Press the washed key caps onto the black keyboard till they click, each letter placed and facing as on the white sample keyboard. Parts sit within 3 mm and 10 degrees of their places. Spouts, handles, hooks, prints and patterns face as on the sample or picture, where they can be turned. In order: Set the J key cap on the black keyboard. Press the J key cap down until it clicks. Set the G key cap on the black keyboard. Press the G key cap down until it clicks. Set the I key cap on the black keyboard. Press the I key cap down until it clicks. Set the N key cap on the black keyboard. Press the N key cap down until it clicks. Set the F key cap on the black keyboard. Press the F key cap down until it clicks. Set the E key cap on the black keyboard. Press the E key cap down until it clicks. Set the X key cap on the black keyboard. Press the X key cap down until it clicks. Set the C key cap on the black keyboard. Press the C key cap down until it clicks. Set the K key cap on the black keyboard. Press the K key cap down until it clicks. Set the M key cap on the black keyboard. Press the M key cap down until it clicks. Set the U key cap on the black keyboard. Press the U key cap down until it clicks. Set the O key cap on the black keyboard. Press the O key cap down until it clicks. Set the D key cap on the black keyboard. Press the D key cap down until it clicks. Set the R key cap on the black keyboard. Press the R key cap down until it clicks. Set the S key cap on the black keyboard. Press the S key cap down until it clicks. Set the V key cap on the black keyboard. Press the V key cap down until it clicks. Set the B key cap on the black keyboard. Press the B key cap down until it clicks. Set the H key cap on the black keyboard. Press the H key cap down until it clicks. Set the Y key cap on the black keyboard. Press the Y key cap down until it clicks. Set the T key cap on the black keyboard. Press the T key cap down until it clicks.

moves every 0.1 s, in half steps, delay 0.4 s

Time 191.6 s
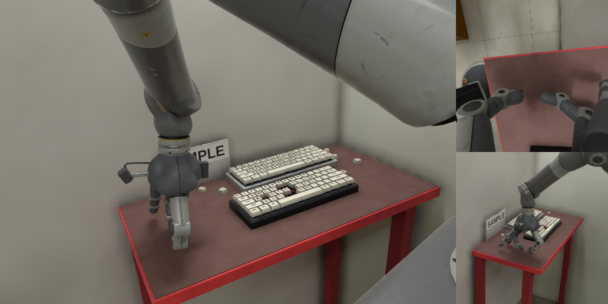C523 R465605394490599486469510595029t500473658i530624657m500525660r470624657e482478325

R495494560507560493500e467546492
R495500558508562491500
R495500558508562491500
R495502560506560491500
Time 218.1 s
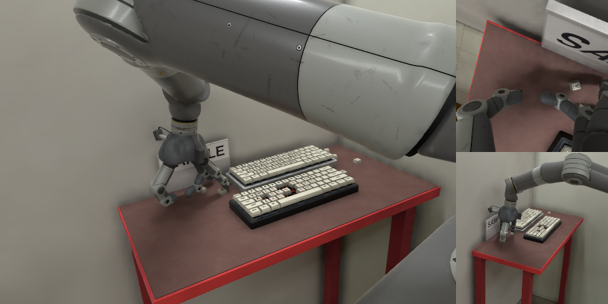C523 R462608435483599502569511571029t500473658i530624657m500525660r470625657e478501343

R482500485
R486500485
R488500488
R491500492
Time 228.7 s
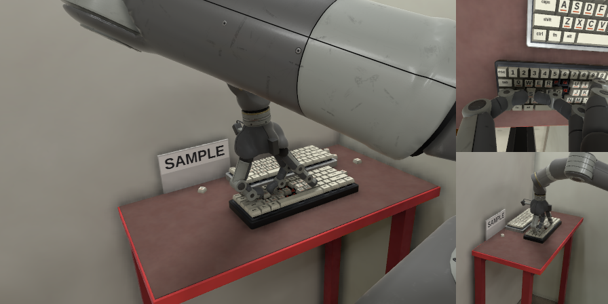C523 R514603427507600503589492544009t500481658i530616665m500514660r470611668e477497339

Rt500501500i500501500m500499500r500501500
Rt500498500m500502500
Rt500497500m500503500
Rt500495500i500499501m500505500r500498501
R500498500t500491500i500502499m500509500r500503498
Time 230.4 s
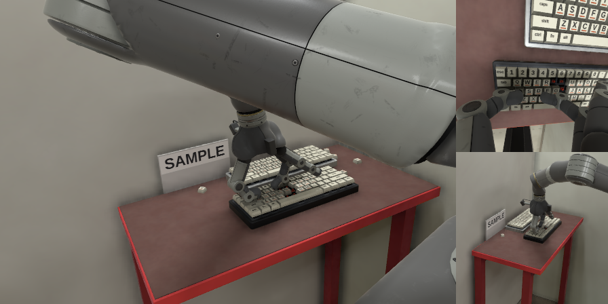C523 R514602427513599507588485544029t500473658i530622659m500525660r470623658e475499335

R515504507
R506510503
R502520500500500498500
R502528498501500496500
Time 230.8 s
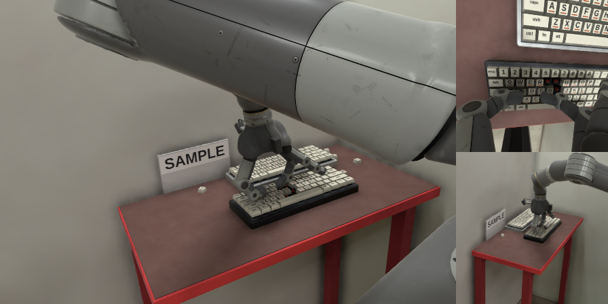C523 R518602429513599507588485544029t500473658i530625657m500525660r470623659e476498337

R503536496501500494500e485536495
R503538496t500498503e485534493
Rt500497505
Rt500496506
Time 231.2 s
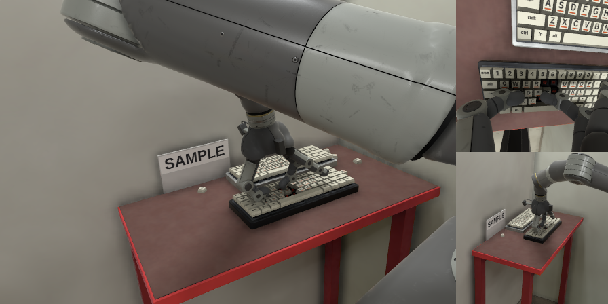C523 R519604429513599507588485544027t500474656i530625657m500525660r470623659e476499339

Rt500495507
R505530497t500494507
R504510499501500492500t500493508
R504490501501500494500t500493508
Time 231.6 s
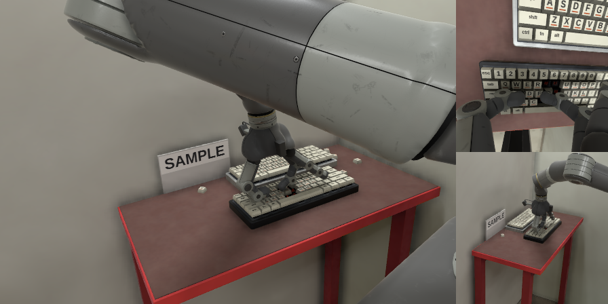C523 R518604429511599506589487544026t500476654i530625657m500525660r470623659e477499340

R498478502501498494500t500493508
R484474499501494496500
R458478496500484502500t500501498
R432486496497474508500t500503496
R414492494492468509500t500504496e502484490
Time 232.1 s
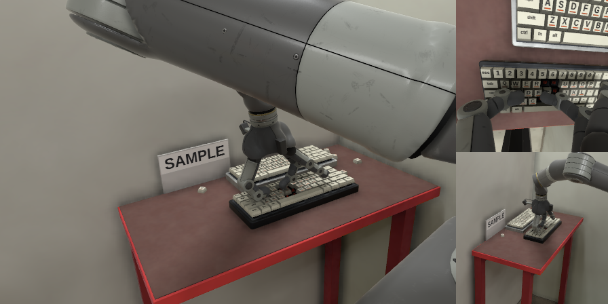C523 R519603430511599506589488544029t500473659i530625657m500525660r470623659e477498340

R407496495490466510500t500502497e503490496
R405500495490466510500e506490501
R407500495492468511500
R407502495490468510500
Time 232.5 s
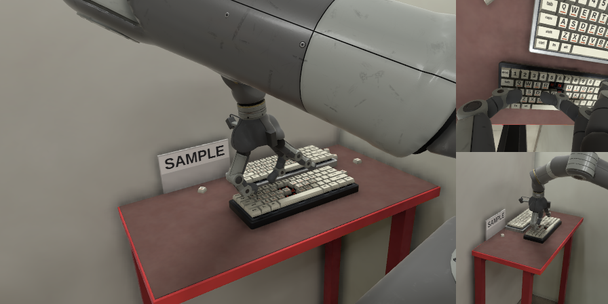C523 R510599429508599506583490554031t500471661i530625657m500525660r470623659e478494337

R407504495488468510500
R419512497490470508500
R434520496493476507500
R456526496495484505500
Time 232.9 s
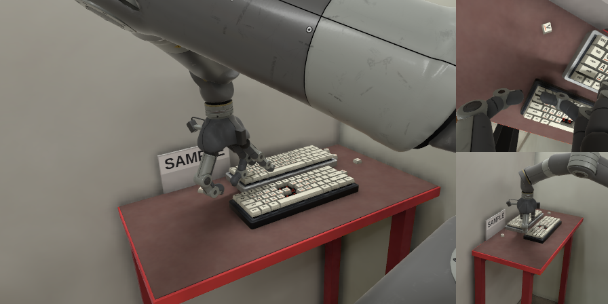C523 R489598428501600500567500574029t500473658i530625657m500525660r470623659e479492337

R480530498498492502500
R496522501
R498510500
hold
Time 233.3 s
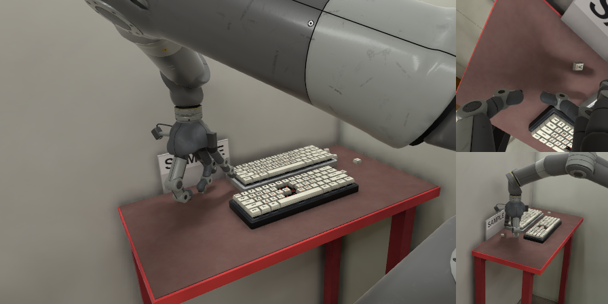C523 R471601426496600492548509587029t500473658i530625657m500525660r470623659e480494341

hold
hold
R500508500e496508499
R500514500e494514501
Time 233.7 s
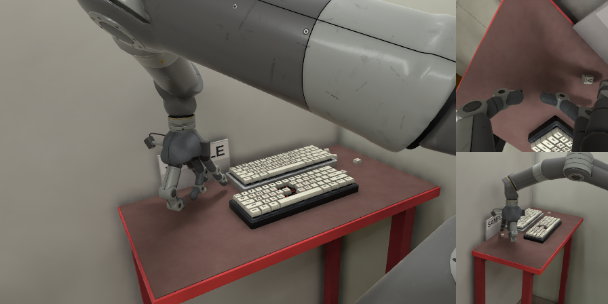C523 R468605426496599491545510589029t500473658i530625657m500525660r470623659e479497343

R500516500
R500514500
R499508496
R496502491
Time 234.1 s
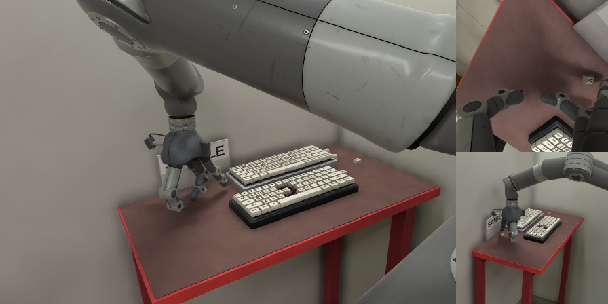C523 R468606426496599491545510589029t500473658i530625657m500525660r470623659e479497342

R493500482
R490500476
R487500473
R485498471
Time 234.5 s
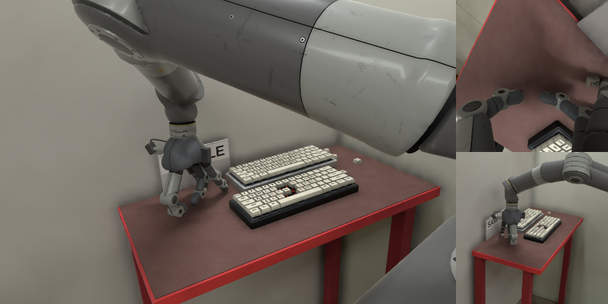C523 R468609426496599491545510589029t500473658i530625657m500525660r470623659e478499343

R485500469
R485500469
R487500473
R489500480
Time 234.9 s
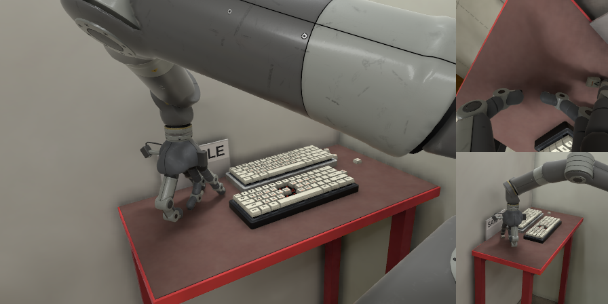C523 R466609421495599491545510589029t500473658i530625657m500525660r470623659e477498339

R492500486
R496500491
hold
hold
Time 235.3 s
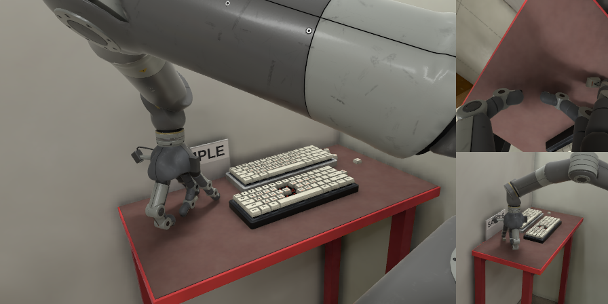C523 R462609415496600491545510589029t500473658i530625657m500525660r470623659e475496333

hold
R504500503
R506500503
R502500498
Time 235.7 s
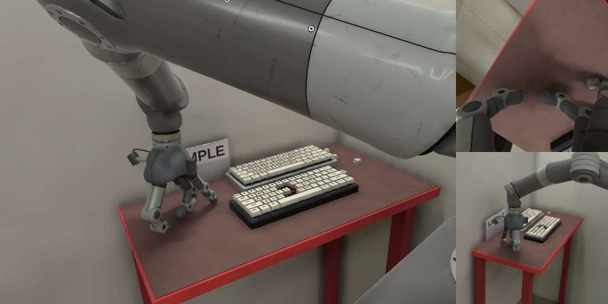C523 R461609412496599491545510589029t500473658i530625657m500525660r470623659e475495331

R498500491e496502489
R491500480e493502482
R487500473e494496477
R483498470e494494475
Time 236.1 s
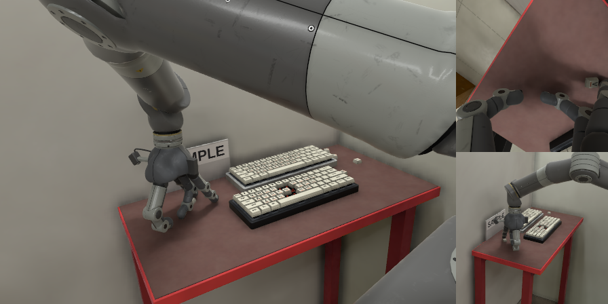C523 R462609413496599491545510589029t500473658i530625657m500525660r470623659e475495332

R481500468e493496470
R484500467
R483500468
R485500473
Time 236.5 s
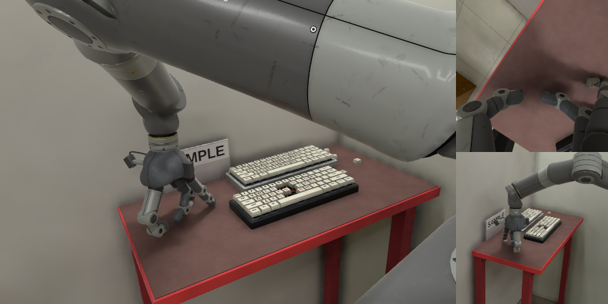C523 R460609408495599491545510589029t500473658i530625657m500525660r470623659e474495328

R488500477
R491500482
R496498489
hold
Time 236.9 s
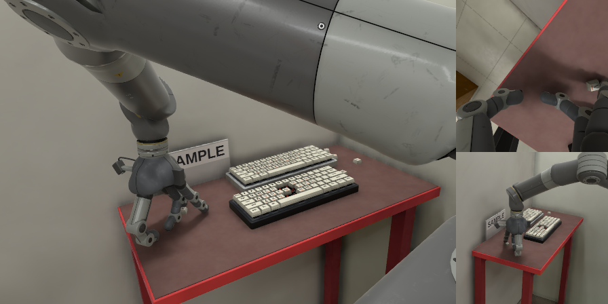C523 R456609401496599491545510589029t500473658i530625657m500525660r470623659e473494322

R500500500
hold
hold
R500490500
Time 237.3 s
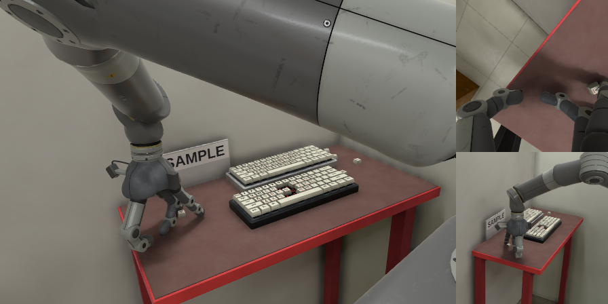C523 R454609398496599491545510589029t500473658i530625657m500525660r470623659e472493319

R500482500
R500474500500498500500
R501470504500492500500
R504468513502474500500
R506468521502454498500e515478517
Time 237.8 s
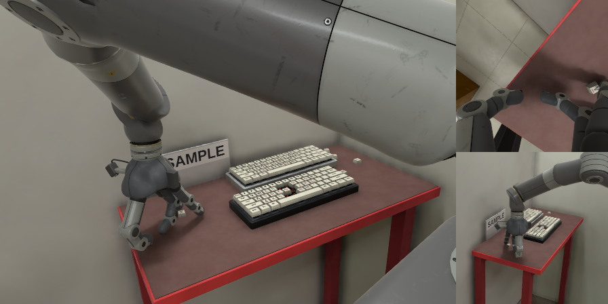C523 R454607398496599491545510589029t500473658i530625657m500525660r470623659e473492319

R507476526502440498500e514484523
R507488528504436499500
R509496528504434499500
R509498528504434501500
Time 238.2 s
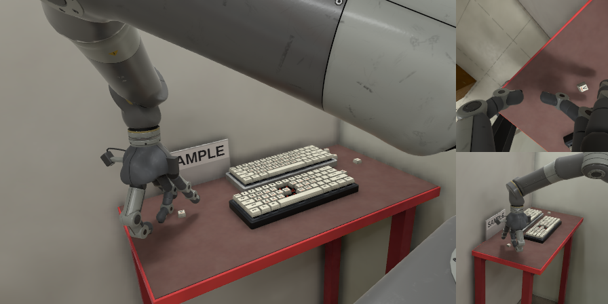C523 R455601400497600491532509594029t500473658i530625657m500525660r470623659e475488319

R511498530504434501500
R509500528504434503500e516488525
R509500528504434503500
R509500528504434503500
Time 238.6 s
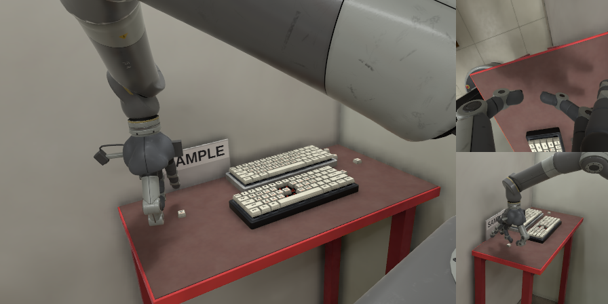C523 R457598406501600494483506598029t500473658i530625657m500525660r470623659e478484325

R509498528504434503500
R509498528503436505500
R509500526503436505500
R511500528503434505500e525490531
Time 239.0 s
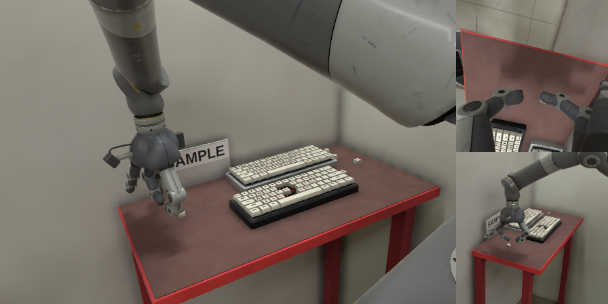C523 R459599412502600497437503577029t500473658i530625657m500525660r470623659e482481331

R511504528501434504500
R509508526501436504500
R509514526501442504500
R508522522499452504500
